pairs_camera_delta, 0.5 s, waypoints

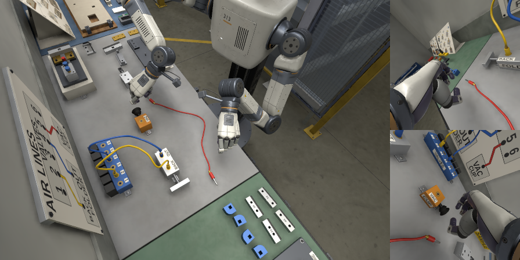R -229 -131 929, -27 32 91, -69 60 -42, 14, tips 18 26 107, 17 68 107, 6 43 74, -10 40 66, -21 39 59. L 92 67 812, -9 78 62, 5 -62 79, 14, tips 17 -27 107, 17 -68 108, 7 -44 74, -10 -40 66, -21 -39 59. Base. Camera 842, 4 -51 -86

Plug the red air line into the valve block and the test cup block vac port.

R: position x=+15 y=-24 z=+34 rotation rx=+10.1 ry=-8.9 rz=+4.8 grip=-1 thumb thumb_x=+0 thumb_y=-1 thumb_z=+0 index index_x=+0 index_y=+0 index_z=+0 middle middle_x=+0 middle_y=+0 middle_z=+0 ring ring_x=+0 ring_y=+0 ring_z=-1 little little_x=+1 little_y=+0 little_z=+0 | L: position x=-3 y=+43 z=-4 rotation rx=-6.5 ry=+32.2 rz=+3.5 grip=+1 thumb thumb_x=+0 thumb_y=+1 thumb_z=-1 index index_x=+0 index_y=+0 index_z=+0 middle middle_x=+0 middle_y=+0 middle_z=+0 ring ring_x=+0 ring_y=+1 ring_z=-1 little little_x=+1 little_y=+0 little_z=-1 | base forward=+0 left=+0 turn_left=+0.0
